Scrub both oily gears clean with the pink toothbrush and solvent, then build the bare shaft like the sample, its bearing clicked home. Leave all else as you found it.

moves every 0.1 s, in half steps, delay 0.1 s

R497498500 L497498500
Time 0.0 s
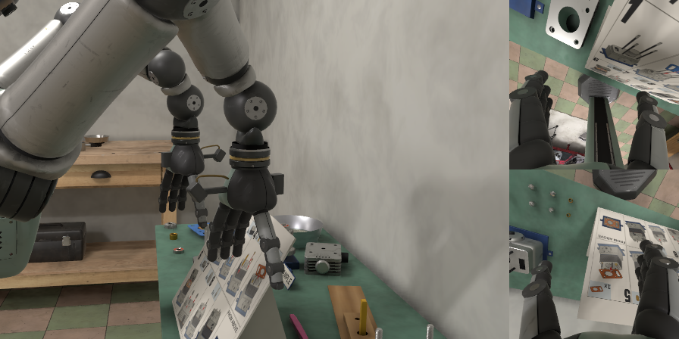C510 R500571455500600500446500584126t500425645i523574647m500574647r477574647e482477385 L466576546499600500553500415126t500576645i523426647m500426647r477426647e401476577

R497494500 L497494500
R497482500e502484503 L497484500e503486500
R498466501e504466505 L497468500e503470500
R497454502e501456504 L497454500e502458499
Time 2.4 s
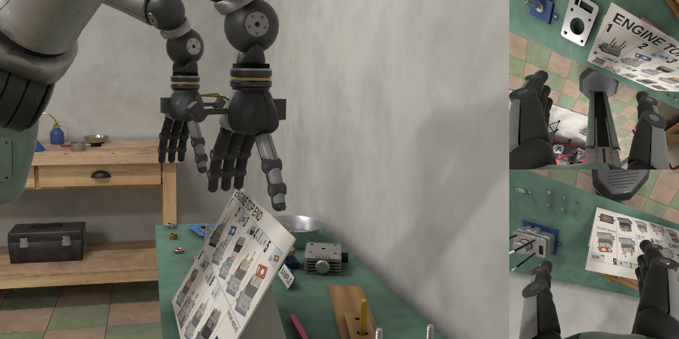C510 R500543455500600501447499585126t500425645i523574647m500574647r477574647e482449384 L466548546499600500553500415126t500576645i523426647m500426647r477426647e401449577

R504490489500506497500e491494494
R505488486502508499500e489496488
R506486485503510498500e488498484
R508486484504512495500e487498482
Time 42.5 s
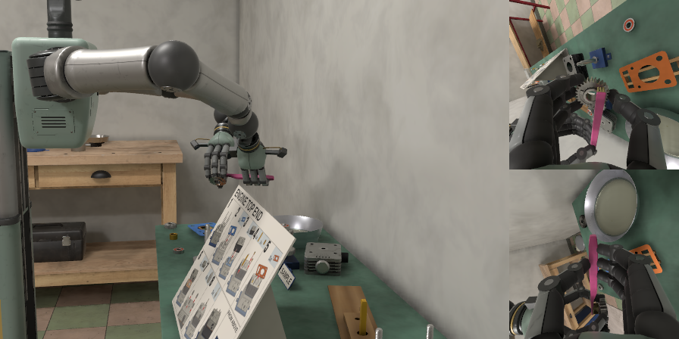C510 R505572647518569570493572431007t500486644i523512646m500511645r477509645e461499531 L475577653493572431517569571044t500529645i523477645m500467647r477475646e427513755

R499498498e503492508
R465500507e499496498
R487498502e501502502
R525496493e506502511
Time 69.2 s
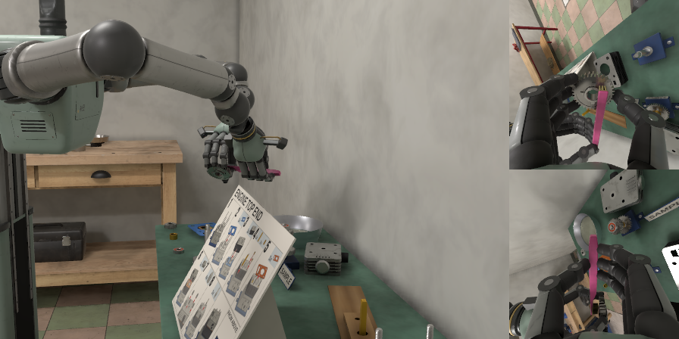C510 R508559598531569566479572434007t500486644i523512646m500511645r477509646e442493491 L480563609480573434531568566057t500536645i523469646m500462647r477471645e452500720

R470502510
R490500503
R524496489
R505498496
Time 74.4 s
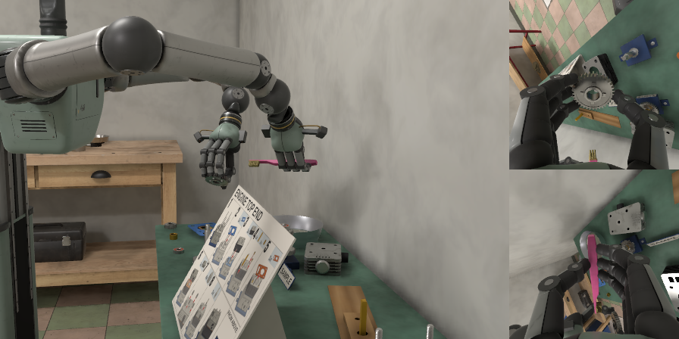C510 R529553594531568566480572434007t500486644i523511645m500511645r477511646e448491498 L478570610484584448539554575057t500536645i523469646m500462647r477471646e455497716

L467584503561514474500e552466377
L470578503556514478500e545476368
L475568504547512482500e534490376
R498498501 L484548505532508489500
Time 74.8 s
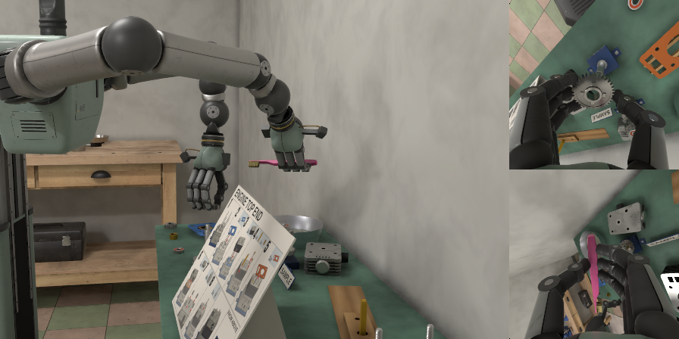C510 R529553594531568566480573434007t500486644i523511645m500511645r477511646e448491498 L472588611496599487553513584057t500536645i523469646m500462647r477471646e465491693

L488530504518504494500
L492514503509502498500
hold
hold
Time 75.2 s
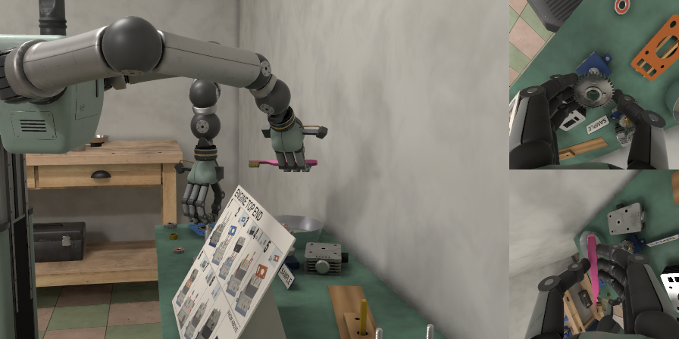C510 R529553594531568566480573434007t500486644i523511645m500511645r477511646e448490498 L470594612500600500556500583057t500536645i523469646m500462647r477471646e467491679

hold
hold
L500500500
L503502500499500498500
L504504499
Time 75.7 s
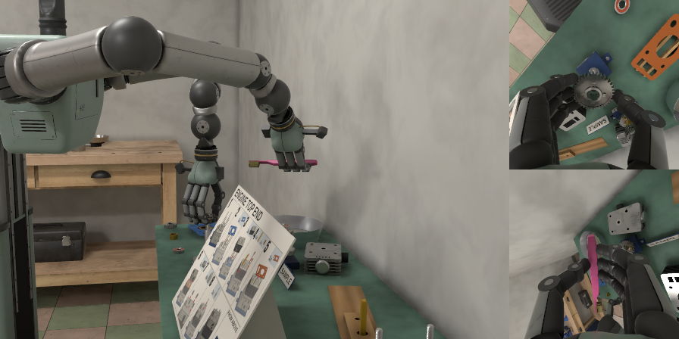C510 R529553594531568566480573434007t500486644i523511645m500511645r477511646e448490498 L471594612500600500556500583057t500536645i523469646m500462647r477471646e468491679

L504504499
L502506499
L500508500
L498508501
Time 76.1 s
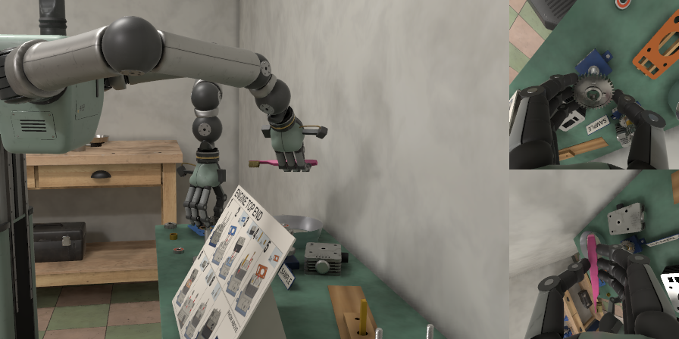C510 R529553594531568566480573434007t500486644i523511645m500511645r477511646e448490498 L472596611500600500556500583057t500536645i523469646m500462647r477471646e468492678

L497508502
Ri500479489r500481491 L497508502
L498510501
L498510501
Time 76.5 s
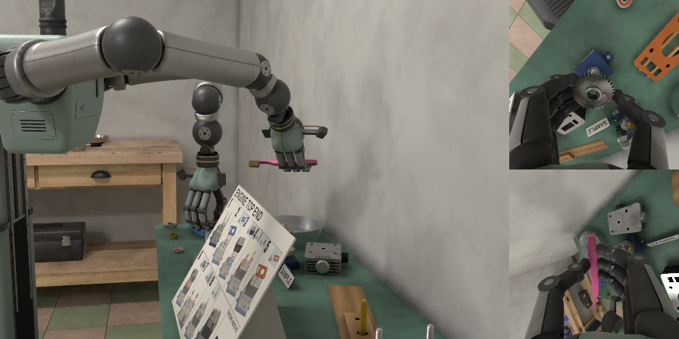C510 R529553594531568566480573434007t500486644i523511645m500511645r477511646e448490498 L472599611500600500556500583057t500536645i523469646m500462647r477471646e468494678

L498508501
L498508501
L498506501
L498502501
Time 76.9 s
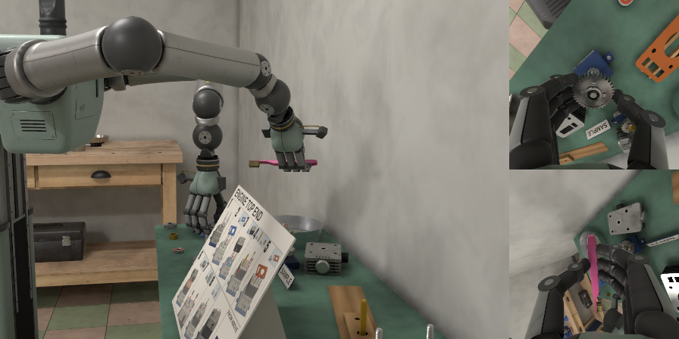C510 R529553594531568566480573434007t500486644i523511645m500511645r477511646e448490498 L472601611500600500556500583057t500536645i523469646m500462647r477471646e468496678

hold
hold
L498506501
L498516501
L498532501
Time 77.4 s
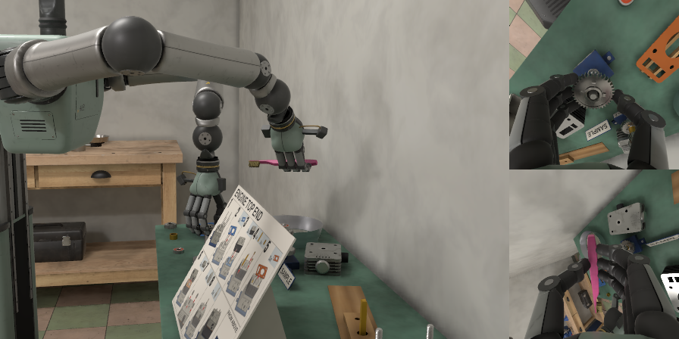C510 R529553594531568566480573434007t500486644i523511645m500511645r477511646e448490498 L472602611500600500556500583057t500536645i523469646m500462647r477471646e468497677

L498544501
L498550501
Rr500480490 L500548500e503528485
L500536500
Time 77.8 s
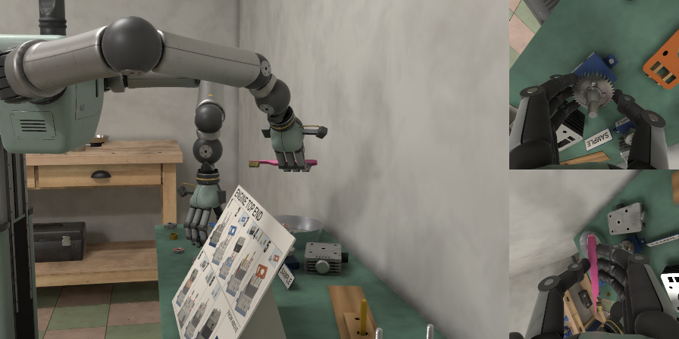C510 R529553594531568566480573434007t500486644i523511645m500511645r477511646e448490498 L472611612500600500556500583057t500536645i523469646m500462647r477471646e469503676

L498522501t500485498i500506499m500514498r500503499
L498510501t500495500i500502500m500505500r500501500
Lt500501500i500499500m500499500r500499500
hold
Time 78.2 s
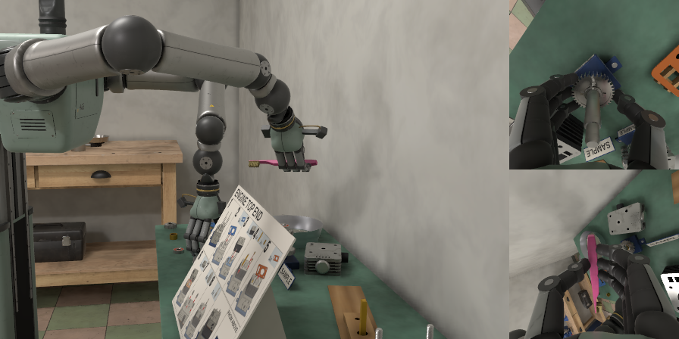C510 R529553594531568566480573434007t500486644i523511645m500511645r477511646e448490498 L472617611500600500556500583058t500537645i523469646m500462647r477471646e469506675

Li500499500m500499500r500499500
L498500501t500500499i500499500m500499500r500498500
Lt500503500i500497500m500497500r500496500
Lt500507500i500491500m500494500r500491500
Lt500509500i500487500m500492500r500487500
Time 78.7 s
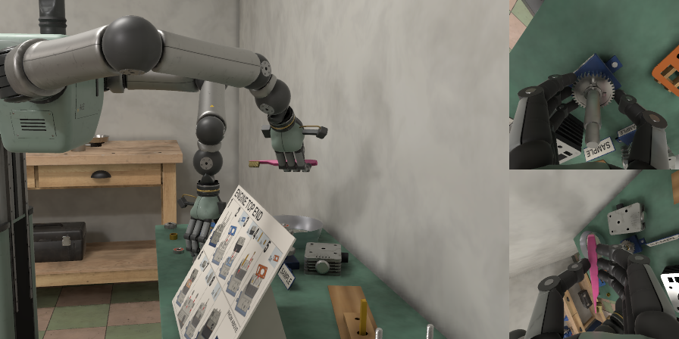C510 R529553594531568566480573434007t500486644i523511645m500511645r477511646e448490498 L472617611500600500556500583062t500539645i523466646m500459647r477469646e469506675

Lt500506500i500491501m500495500
Lt500503500i500496501m500499500
hold
Li500501500m500502500
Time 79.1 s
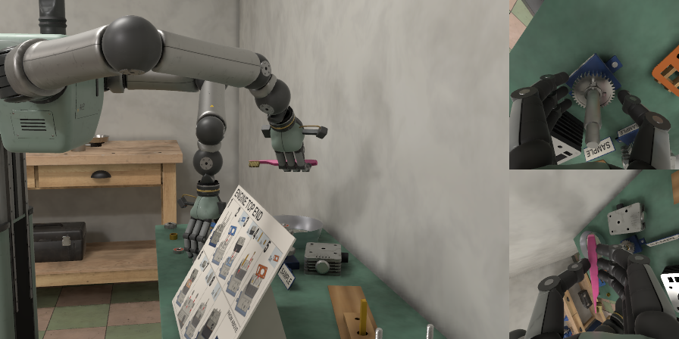C510 R529553594531568566480573434007t500486644i523511645m500511645r477511646e448490498 L472617611500600500556500583075t500546645i523455647m500453647r477457646e469506675

Lm500502500r500499501
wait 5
L500500503
hold
hold
hold
R496498495500506507500 L497480502
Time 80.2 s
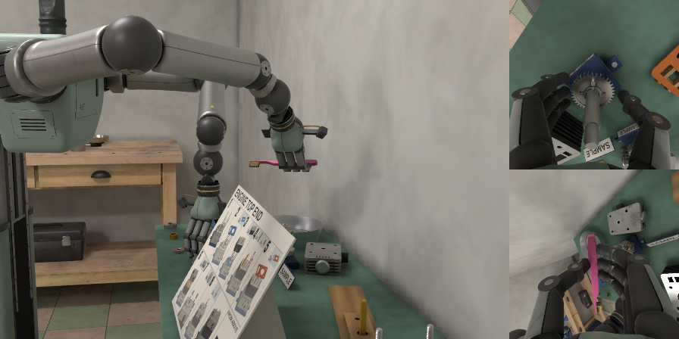C510 R529553594531568566480573434007t500486644i523511645m500511645r477511646e448490498 L472617612500600500556500583074t500546645i523455647m500455647r477455647e469506675

R496498485502514516500 L497458502502500499500
R496496475505526526500 L497428502500498497500
R495498464506538538500 L498402504501494494500
R495496451506552548500 L496390518501484484500e491426527
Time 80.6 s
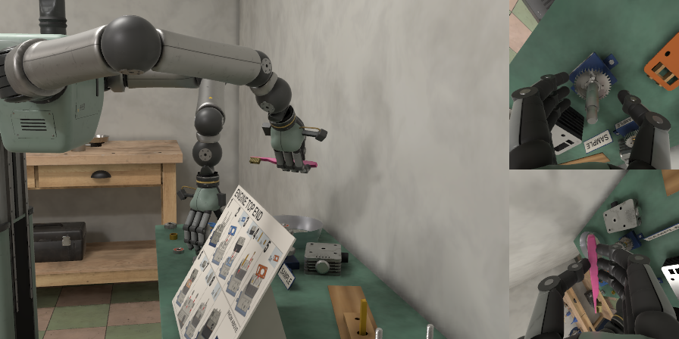C510 R529553590530571564466571438007t500486644i523511645m500511645r477511646e447490498 L472609612501600500556500583074t500546645i523455647m500455647r477455647e469501676

R494496442508562557500e495492496 L494398532499474473500e484412525
R493496435509572561500 L494422555497462462500e479414526
R494494429507580562500 L493450570494456456500e479426516
R494496429506584564500 L494478565492462463500e483448501
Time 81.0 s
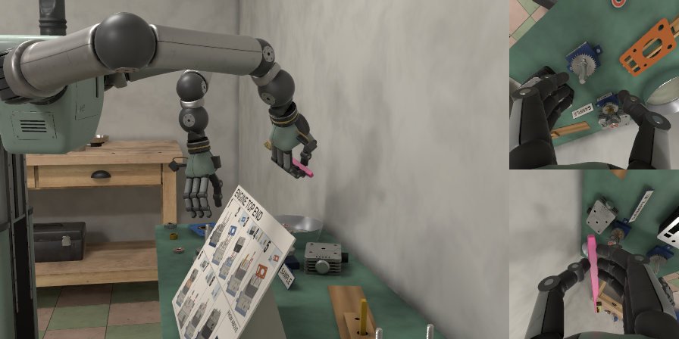C510 R528553577527578556418550470007t500486644i523511645m500511645r477511646e445489495 L472588618520598501538491592074t500546645i523455647m500455647r477455647e465483682

R495498428504586562500i500480490m500480490r500479489 L496492548493474475500e490472497
R495498428504588558500 L498498527496488488500
R494498426501592554500
R494498429500592550500
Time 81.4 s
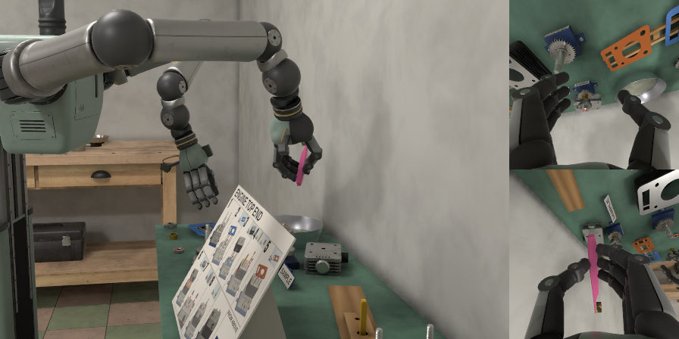C510 R527553561521587545405507531007t500486644i523511645m500511645r477510646e445488495 L472585629539592502517490598074t500546645i523455647m500455647r477455647e463475683

R492502430499596548500e511484517
R493512435497596545500e507470520
R495518441496596541500e508464524
R494528446493598538500e511476524
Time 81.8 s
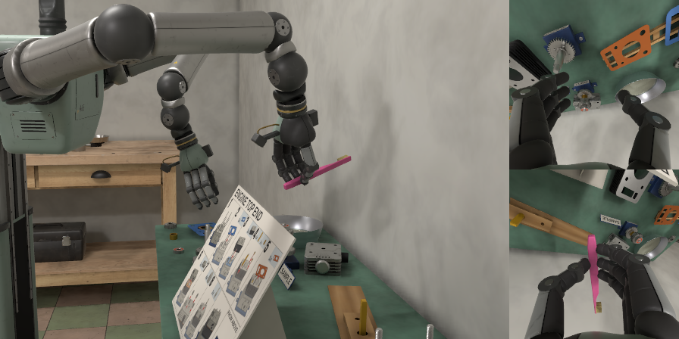C510 R526554545515593532451478585007t500486644i523511645m500511645r477510646e445485497 L472585629539592503517490598074t500546645i523455647m500455647r477455647e463475683

R495538451493600533500e515492523
R496548452490602530500e519504525
R496556455488602527500e526520528
R494560459487602522500e526522528
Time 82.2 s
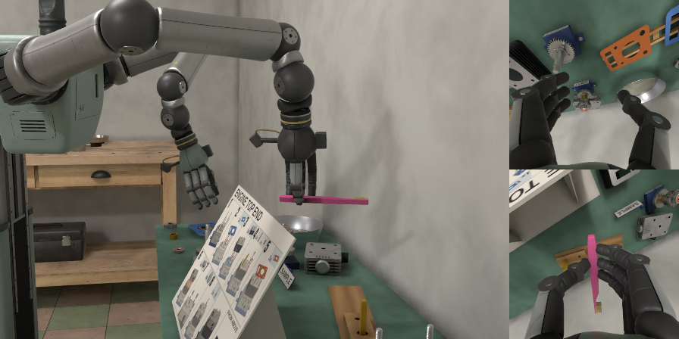C510 R525563533509598520527479594007t500486644i523511645m500511645r477510646e447482501 L472585629539592503517490598074t500546645i523455647m500455647r477455647e463476683

R492562463486598518500e525528526
R495568466485588514500e528544527
R495578471488576511500e525554523
R496590478490558507500e523554523
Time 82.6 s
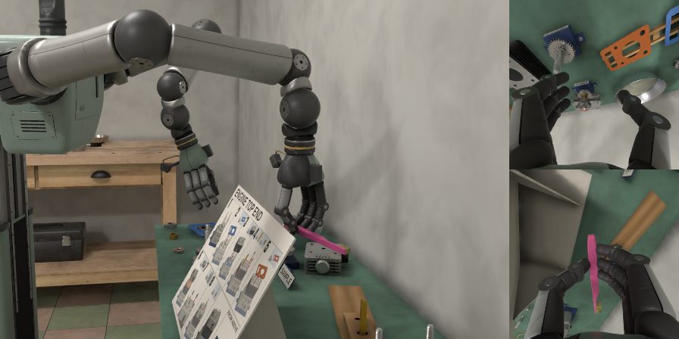C510 R525577524502600506585495553007t500486644i523511645m500511645r477510646e452488505 L472585629539592503517490598074t500546645i523455647m500455647r477455647e463475683

R495600484492542503500
R495610494496526501500
R496610498497512500500
R496602501
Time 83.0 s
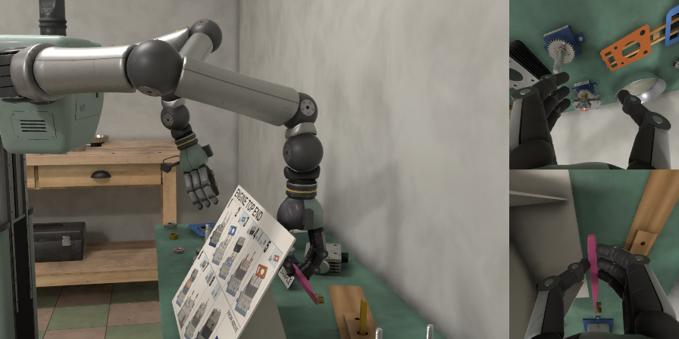C510 R525599520499600501598501521007t500486644i523511645m500511645r477510646e456501509 L472585629539592503517490598074t500546645i523455647m500455647r477455647e463475683

R496588501499502498500
R497568502
R496548501
R497530502
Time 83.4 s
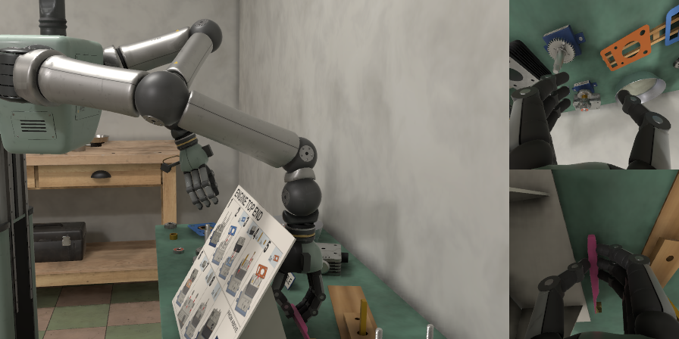C510 R524619520499600500598501519007t500486644i523511645m500511645r477510646e458514514 L472585629539592503517490598074t500546645i523455647m500455647r477455647e463475683

R497514502t500527486i500485493m500484493r500484492
Rt500510496i500495498m500495498r500494498
Rt500499500i500499500m500501500r500501500
Ri500500499
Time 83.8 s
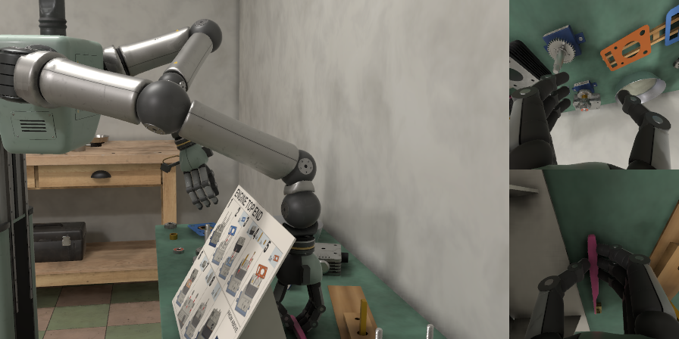C510 R524624520499600500598501519008t500486644i523512646m500511646r477511646e458517516 L472585629539592503517490598074t500546645i523455647m500455647r477455647e463475683

R496498501i500500499r500501500
Rt500500499i500501500m500501500
Rt500498500i500503500m500503500r500503500
Rt500494500i500506501m500507500r500508500
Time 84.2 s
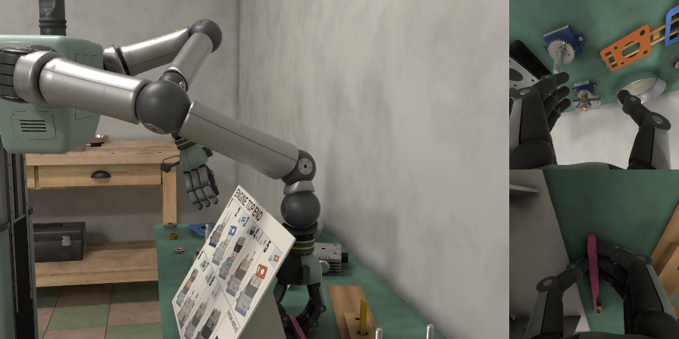C510 R524624520499600500598501519012t500483645i523513645m500513646r477512646e458517515 L472585629539592503517490598074t500546645i523455647m500455647r477455647e463475683

Rt500493500i500506501r500510500
Rt500495500r500509500
Rt500498500i500504500r500507500
R497498502i500504501m500501501r500501501
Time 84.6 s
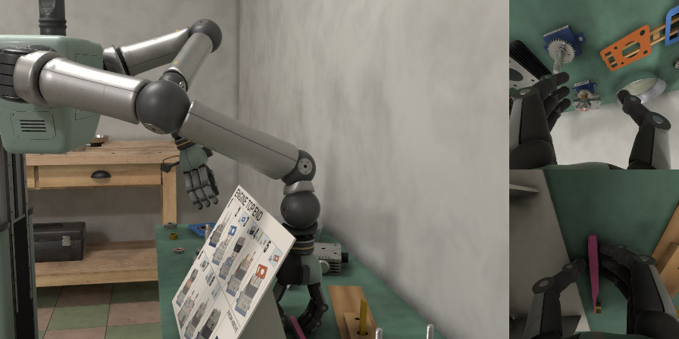C510 R524624520499600500598501519024t500478645i523518646m500519646r477521646e458517515 L472585629539592503517490598074t500546645i523455647m500455647r477455647e463475683

Rr500498501
hold
Rr500497500
R496498501
R498488501497498500500
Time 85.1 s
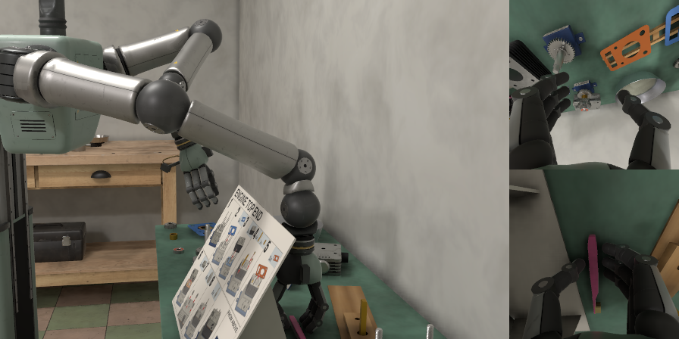C510 R524623520500600500598500519025t500477645i523521647m500520647r477521647e458517515 L472585629539592503517490598074t500546645i523455647m500455647r477455647e463475683

R501474502497494500500
R507452502493484498500
R511434502486472495500i500499500r500501500
R520416503482460496500
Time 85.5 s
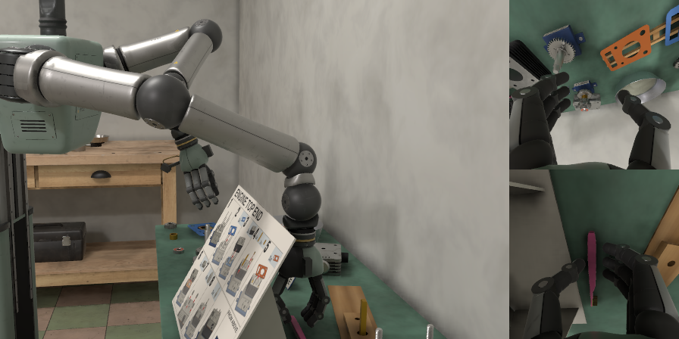C510 R525619520500600497597500525025t500477645i523521647m500520647r477520647e458514514 L472585629539592503517490598074t500546645i523455647m500455647r477455647e463475683

R524400502479452499500
R524386502481450502500
R519378498485450504500e504422522
R508376497493460500500e490418500
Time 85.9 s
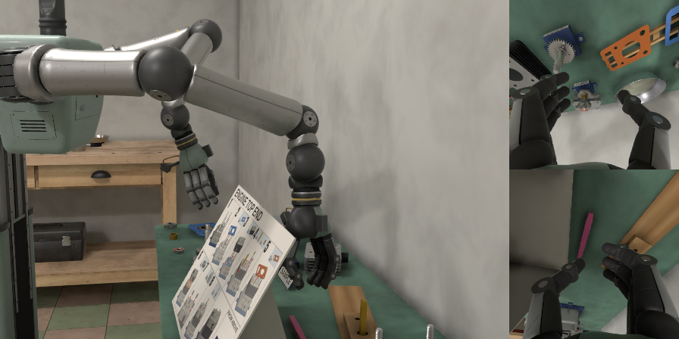C510 R531598520505599485583504555025t500477645i523521647m500520647r477521647e459500516 L472585629539592503517490598074t500546645i523455647m500455647r477455647e463475683

R497376492499470496500
R482392493504474492500
R473410498506474491500
R471432502506470488500
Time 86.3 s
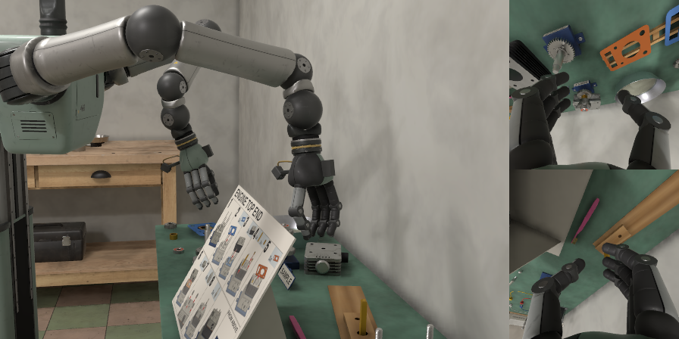C510 R531573519513598485566503575025t500477645i523521647m500520647r477521647e453483509 L472585629539592502517490598074t500546645i523455647m500455647r477455647e463475683

R474450505503466485500
R476470508502462489500
R480486510498462494500e472490473
R488496507500468497500e483494485
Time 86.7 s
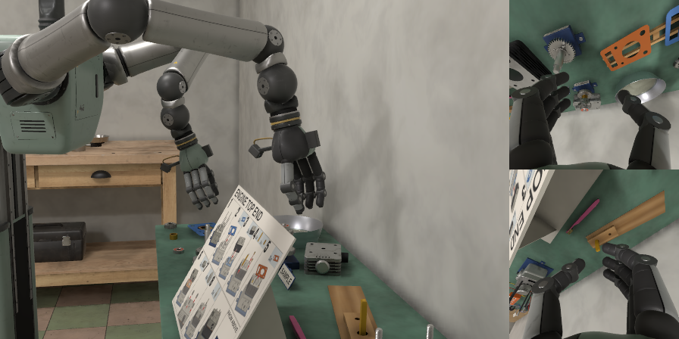C510 R525562519525596492545496589025t500477645i523521647m500520647r477521647e442477496 L472585629539592503517490598074t500546645i523455647m500455647r477455647e463476683

R492500506503476500500
R497500502503488500500
hold
hold
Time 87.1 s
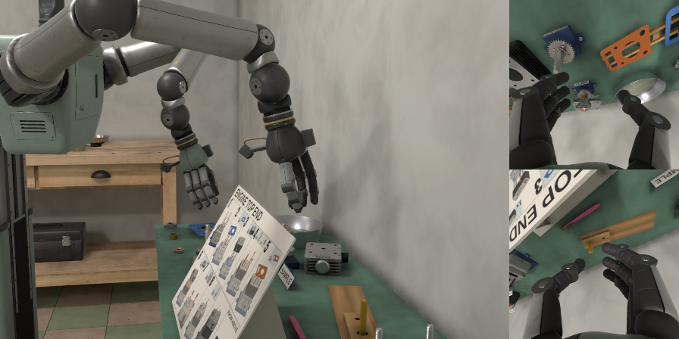C510 R524562520527596497529495596025t500477645i523521647m500520647r477521647e438476493 L472585629539592503517490598074t500546645i523455647m500455647r477455647e463476683

hold
B500497504
B500490515
B500480531
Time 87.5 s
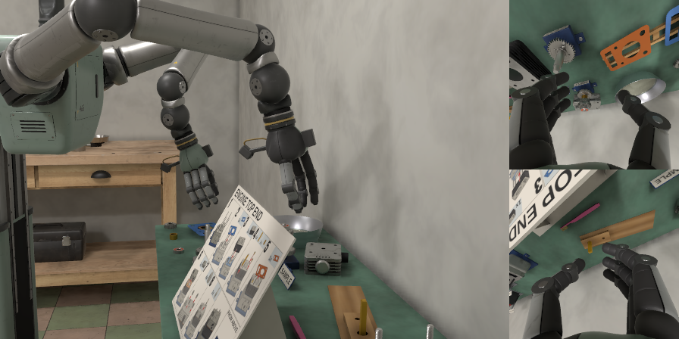C510 R524562521527596497528495596025t500477645i523521647m500520647r477521647e439476493 L472585629539592503517490598074t500546645i523455647m500455647r477455647e463476683

B501470547
B502463558
B502459566
B502457568
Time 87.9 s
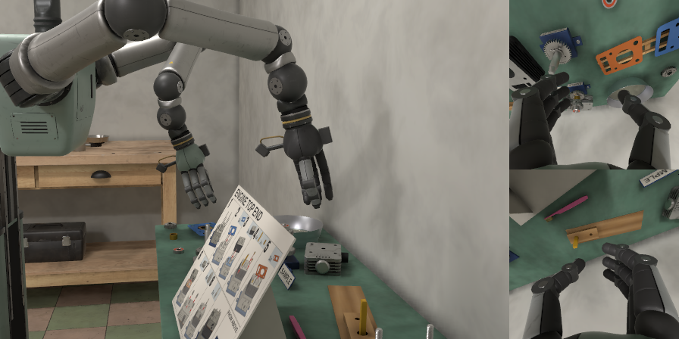C510 R535561531527596501516495599025t500477645i523521647m500520647r477521647e454476492 L469585632538592508504490599074t500546645i523455647m500455647r477455647e453476684

B502457568
B502462561
B502468552
R495496504 B501476539
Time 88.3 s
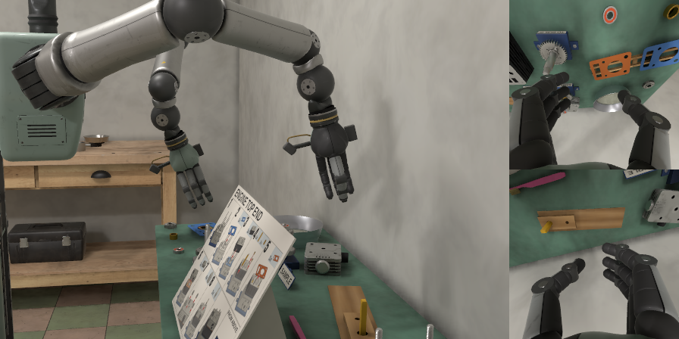C510 R549562548526596506496495600025t500477645i523521647m500520647r477521647e477476495 L464585633536592515484490598074t500546645i523455647m500455647r477455647e438476682

B500486524
hold
hold
hold
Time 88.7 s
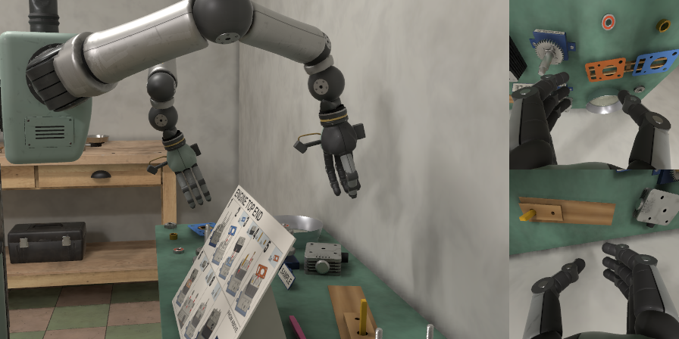C510 R553562556526596508488495599025t500477645i523521647m500520647r477521647e486476497 L462585634535592518476490597074t500546645i523455647m500455647r477455647e432476681

hold
hold
R499498498 L493508510497494502500t500499500i500501500r500501500
L482518529491486504500t500496500i500504500m500504500r500504500
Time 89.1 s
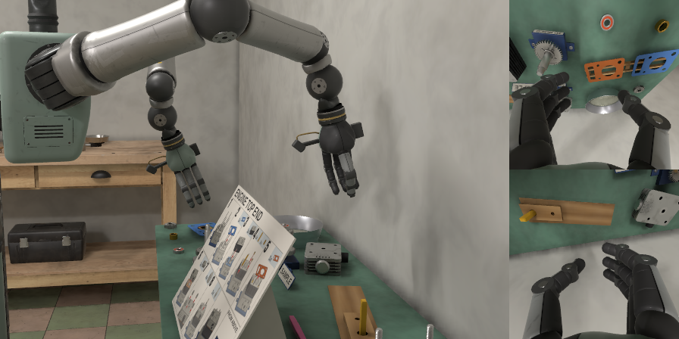C510 R553561556526596508488495599025t500477645i523521647m500520647r477521647e485476497 L462585635535592518476490597074t500546645i523455647m500455647r477455647e432476681

R495496504 L471532555483474508500t500492500i500508500m500508500r500508500
L461544575478464511500t500489500i500510500m500510500r500510500
L456552584478458514500t500488500i500511500m500511500r500511500e423544591
L455554587479456516500t500489500i500510500m500511500r500510500
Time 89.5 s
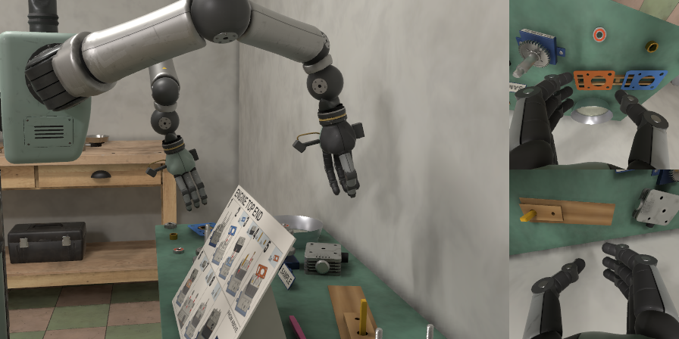C510 R553561556526596508488495599025t500477645i523521647m500520647r477521647e485476497 L456592645526596513460498592061t500540645i523462647m500461647r477462647e423482695

L456554584481456517500t500495499i500503499m500503499r500503499
L454558585482454519500t500499500i500501500m500501500r500501500e411564565
L456558581486456518500t500498500i500503500m500503500r500503500e425560550
L463554571489462516500t500494500i500503500m500504500r500503500e438556534
